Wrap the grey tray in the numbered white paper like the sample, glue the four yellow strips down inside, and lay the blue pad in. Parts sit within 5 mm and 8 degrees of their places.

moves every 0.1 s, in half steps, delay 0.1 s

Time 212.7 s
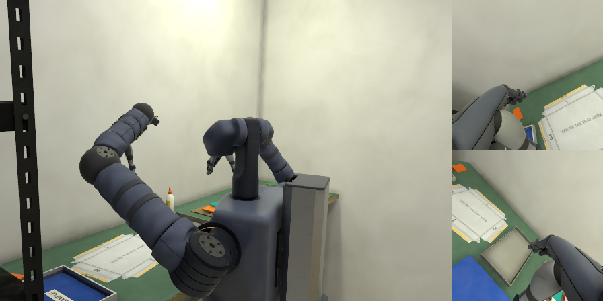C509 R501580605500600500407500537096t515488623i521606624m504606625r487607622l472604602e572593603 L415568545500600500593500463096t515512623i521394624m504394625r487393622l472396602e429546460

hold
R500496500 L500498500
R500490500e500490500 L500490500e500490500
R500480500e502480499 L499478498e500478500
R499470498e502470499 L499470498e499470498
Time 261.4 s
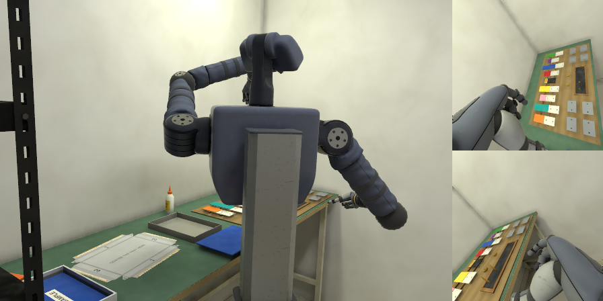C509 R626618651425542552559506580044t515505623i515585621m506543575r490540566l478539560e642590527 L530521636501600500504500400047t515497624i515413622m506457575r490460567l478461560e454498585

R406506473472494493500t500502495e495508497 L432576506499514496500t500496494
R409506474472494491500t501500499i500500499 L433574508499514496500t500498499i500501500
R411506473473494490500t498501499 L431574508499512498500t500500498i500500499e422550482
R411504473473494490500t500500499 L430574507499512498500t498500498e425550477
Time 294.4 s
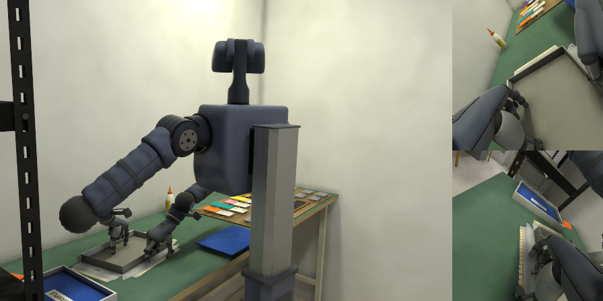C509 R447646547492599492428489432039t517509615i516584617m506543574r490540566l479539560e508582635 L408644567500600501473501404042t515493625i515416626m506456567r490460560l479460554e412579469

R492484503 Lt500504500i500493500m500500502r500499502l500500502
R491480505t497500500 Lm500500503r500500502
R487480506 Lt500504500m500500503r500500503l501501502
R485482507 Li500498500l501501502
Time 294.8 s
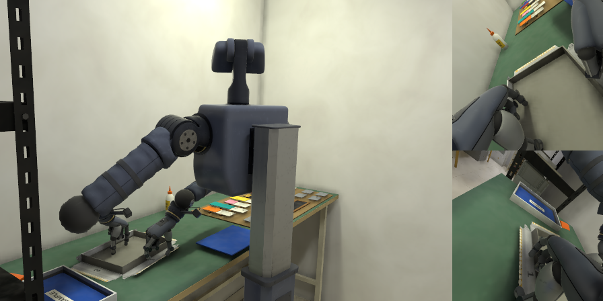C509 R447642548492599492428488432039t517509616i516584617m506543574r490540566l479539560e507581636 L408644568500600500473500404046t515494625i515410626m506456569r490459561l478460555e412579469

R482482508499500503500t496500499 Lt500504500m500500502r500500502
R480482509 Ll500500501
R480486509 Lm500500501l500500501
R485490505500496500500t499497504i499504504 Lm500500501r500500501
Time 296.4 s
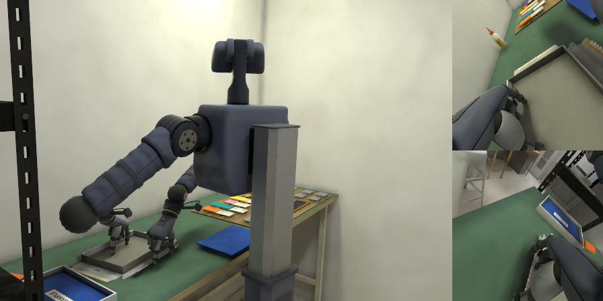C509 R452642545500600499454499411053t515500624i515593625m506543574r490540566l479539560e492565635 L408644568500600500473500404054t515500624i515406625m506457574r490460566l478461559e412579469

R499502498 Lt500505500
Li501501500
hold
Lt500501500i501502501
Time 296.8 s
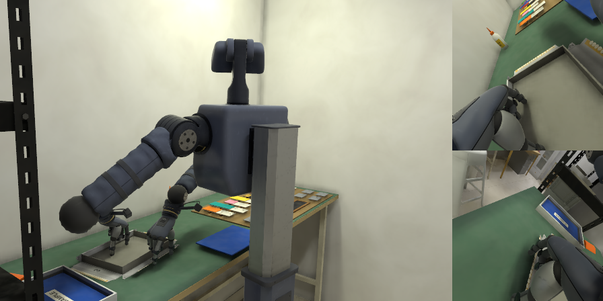C509 R452642545500600499454499411053t515500624i515593625m506543574r490540566l479539560e492565635 L408644568500600501473501404058t515504624i515406625m506457574r490460566l478461559e412579469

Lt499499500
hold
R498508501502502499500e503512497 Lt499498500
R496518499506502498500e505522490 Lt500497500
R492516503504504499500e510526492 Lt500496500i501503500
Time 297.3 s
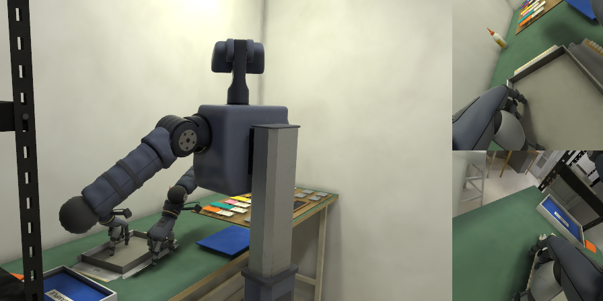C509 R452644545500600501453501411053t515500624i515593625m506543574r490540566l479539560e493567634 L408644567500600501473501404057t515503624i515405626m506457574r490460566l478461559e412579468

R491508503498504501500e520526502
R492502507489504506500 Lt499495501i500504500
R493496511480504511500
R489492512475502513500 Lt499494501i500505501
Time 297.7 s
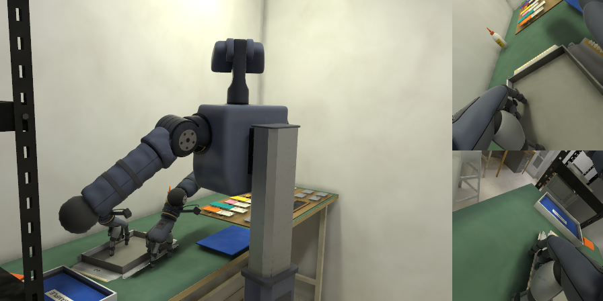C509 R450644545498600496451495413053t515500624i515593625m506543574r490540566l479539560e497571635 L408644567500600501473501404057t515503624i515405625m506457574r490460566l478461559e412579469

R486492513473498513500 Lt500494501
R482492515473498515500 Lt500493501
R480494515473502515500
R479490513484506510500t497501500 Lt501492501
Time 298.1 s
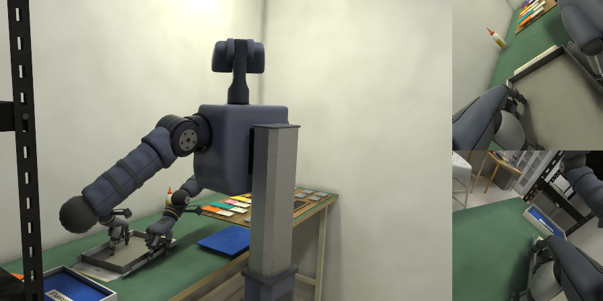C509 R447642547487596477453474416054t517500624i515593625m506543574r490540566l479539560e502570640 L408644567500600501473501404056t514502624i515406625m506457574r490460566l478461559e412579469

R479486511500510500500
R479482507510510492500t499500500 Lt501491501i501505500
R475482508513506489500
R474486511509504490500t501500500 L499510498t501490501i501505501
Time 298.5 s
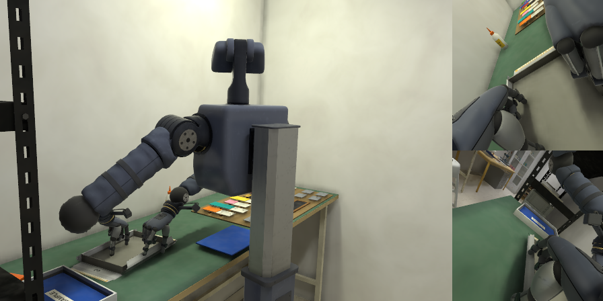C509 R443638550487597479447475419053t514500624i515593625m506543574r490540566l479539560e504572642 L408644567500600501473501404056t515502624i515406625m506457574r490460566l478461559e412579469

R472494511501506491500 Li501505501
R476504510499512490500
R482510508504522486500 Lt500490501
R487512504511524482500
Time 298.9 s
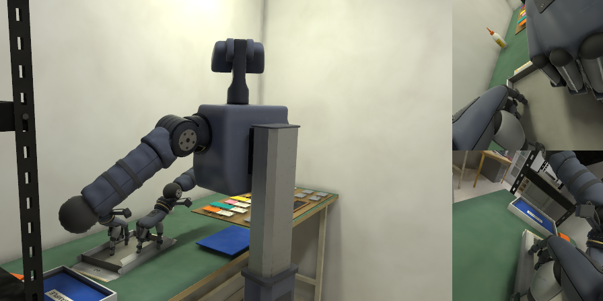C509 R438638552494598482440482422053t515501624i515593625m506543574r490540566l479539560e500568640 L408644567500600500473500404053t515500624i516407625m506457574r490460566l478461559e412579469

R488512502516516478500
R491514497520506477500
R494516496521496476500e458488463 Li500503500
R498512494517486482500e472500467 Lt500494500
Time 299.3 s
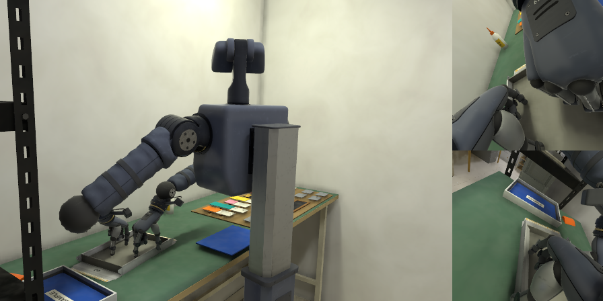C509 R437641552511599496432505427053t515500624i515593625m506543574r490540566l479539560e493569633 L408644567500600500473500404051t515498625i516408625m506457574r490460566l478461559e412579469

R503506495509480489500e488512477
R503502497504484494500 Li500502501
Rt499500500i501500500 Lt500495501i500501501
hold
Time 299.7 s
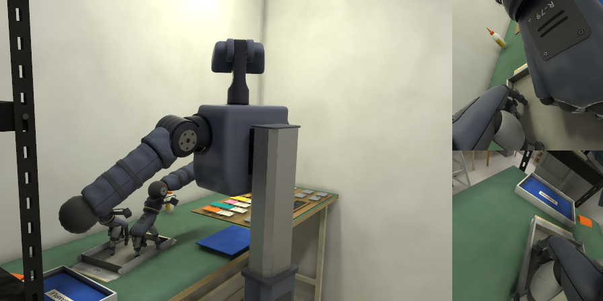C509 R437641552517599502440512421053t516500624i514593625m506543574r490540566l479539560e492570630 L408644567500600501473500404050t515498624i515409626m506457574r490460566l478461559e412579469

Lt500496501
Rt498500500 Li499500500
Lt500497500i499499500
Ri502500500
Rt498501500 Lt500498500i500498499
hold
Li500497499
Lt500499500
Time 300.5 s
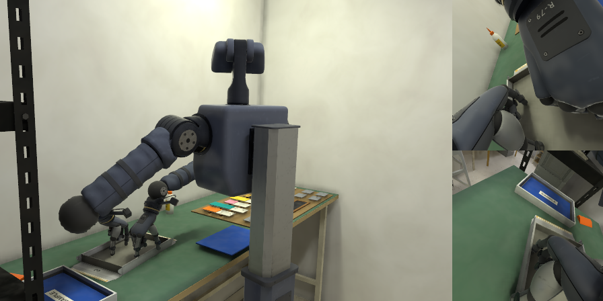C509 R437642552517599502440512421053t516500625i515594625m506543574r490540566l479539560e491570630 L408644567500600500473500404050t515498625i515408625m506457574r490460566l478461559e412579469

Rt497501500
Ri502499501 Lt500499500
hold
Rt497499500i502500501 Lt500499500
R500492500499504503500t497497499i502502500e515514506 Lt499500500
R503476501496514506500e530526515
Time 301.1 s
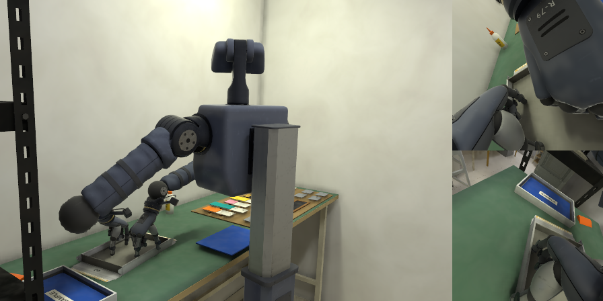C509 R437641552516599502439512422054t515500625i515594626m506543574r490540566l479539560e491570630 L408644567500600500473500404052t515498624i515407625m506457574r490460566l478461559e412579469

R501460504495516510500i501502500e530516521 L501498497t500503500i500497500
R501454504496510512500t501499500 L501476497t499504500i500496500
R501464502497504509500i499500500 L500450500t500504500i500498500
Rt502503501 L498434501t500499500i500502500
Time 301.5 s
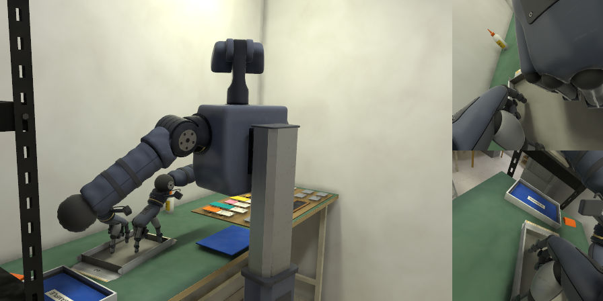C509 R437632552508600497431504427058t514497624i516596626m506543574r490540566l479539560e498573634 L408639567500600500473500404057t515502624i515403625m506457574r490460566l478461559e411577467

R496492506501504502500t501505501i499499500 L494446494500492500500t501493498i500510496
R491488516501510502500t501510501i500493501m500500499r500500499l500500499 L488476483500478500500t500489492i500512491
R488484521501514502500t501503500i500497500m501500500r499500500l501500500 L483496476502470499500t500491497i500507500r500500499
R489486523503516501500t500508501i500491501m500500498r500500498l500501498 L481502475500468500500t501486500i501512501m500500498r500500497l501500498
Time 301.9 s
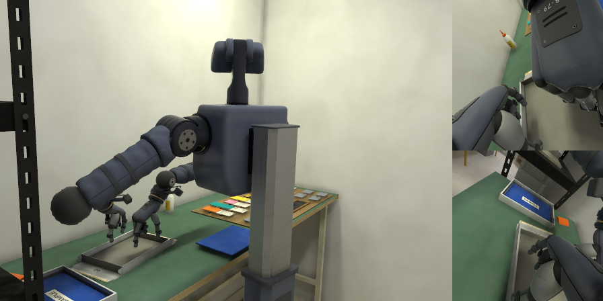C509 R436630554507600497428503431048t515504625i515592626m506543573r490540566l479539559e498573635 L406632565500600501483501401042t515492620i515415619m506457574r490460566l478461559e410572464

R487490523503516501500t500495499i500502499m500500501r500500501l500500501 L481502475500466500500t500500499i500501497m500500501r499500500l501500500
R487494523501516502500r500500501l500500501 L482502477500466500500t500499497i500500499m500500501
R489496523501516502500t500494499 L482502477500468500500t500492496i501505500m500500498r500500499l500500499
R489498523501516502500 L482502477500468500500t500501499i500499500m499500500r501500500l500500501
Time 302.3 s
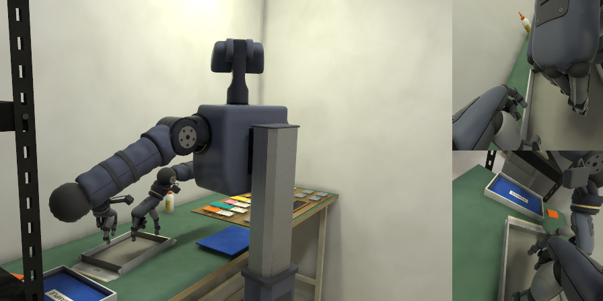C509 R433628560505600497419503442052t515501624i515593625m506543574r490540566l479539560e501573638 L401632559500600501512501401032t515485618i515420621m506457574r490460565l479461559e412567457

R486500522501516504500 L481502475498466501500t500496500i500506497m500500498r500500498l500500499
R486500522503516503500 L481502475498466501500t501491499i501511496m500500497r500500497l500500497
R489500523503514501500 L481502475500468500500l501500497
R489500523501514502500 L481502475500468500500t499509499i499490500m500500503r500500503l500500502
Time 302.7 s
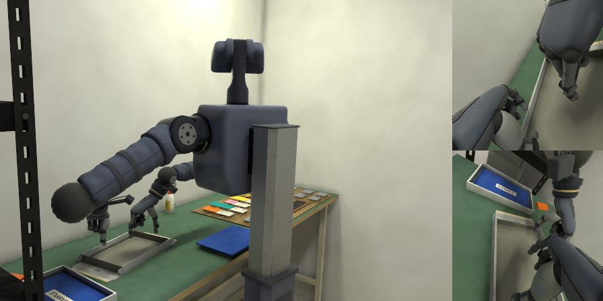C509 R430628564503600498413502451053t515500624i515593625m506543574r490540566l479539560e502574638 L397633554500600500534500406020t516478618i516429617m506456571r490460563l479461557e415567454

R487502523501516502500 L481502475500466500500t500507496i500496492r500500502l500500502
R489504523503516501500 L482502477500466500500t500507492i499492493r500500502l500500502
R488506521503516503500 L482502477498468501500t499506499i499492501r500500501l500500501
R486508522501516504500 L481500475498468501500t499507502
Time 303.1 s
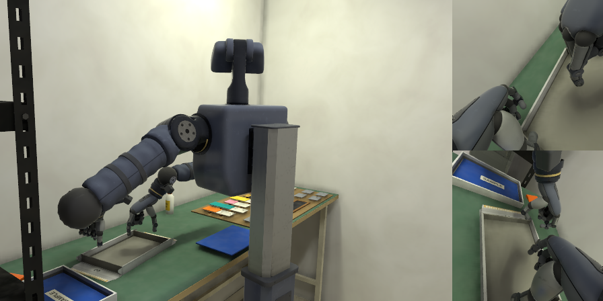C509 R427629570501600499407501463053t515500624i515593625m506543574r490540566l479539560e504575639 L392633548500600500559500419033t515486612i515420613m506457574r490460565l479461559e422570450

R486516522501516502500 L481500475500468500500
R488524521501516502500 L482502477500466500500t498501501
R491532518501512502500e506512494 L482502477498466501500t499500500
R494540513501508502500e506514492 L482502477498468501500t501500500
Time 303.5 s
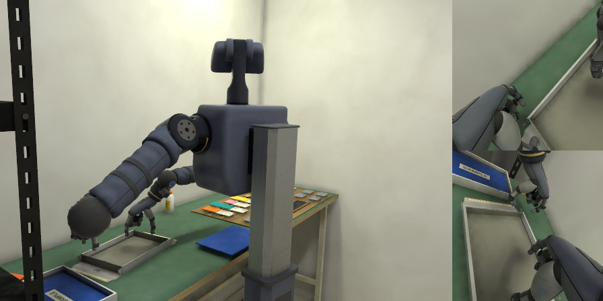C509 R424634575500600499404500474053t515500624i515593625m506543574r490540566l479539560e506578638 L388633542500600500578500437039t514490615i515416616m506457574r490460566l478461559e428575449

R496546508e507520489 L482508477500470500500
R499546503501502502500e506520487 L484520478500470500500
R500540500 L488524483498478501500
R500530500 L496520493
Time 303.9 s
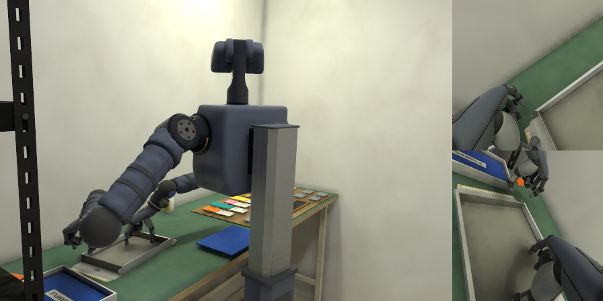C509 R424642576499600499403499476053t515500624i515593625m506543574r490540566l479539560e507581636 L384636538500600500589500453040t515491615i515416616m506456574r490460566l478461559e432580450

R502518499 L500510500
L501504502500500500500
hold
Rt501502501 L498500501
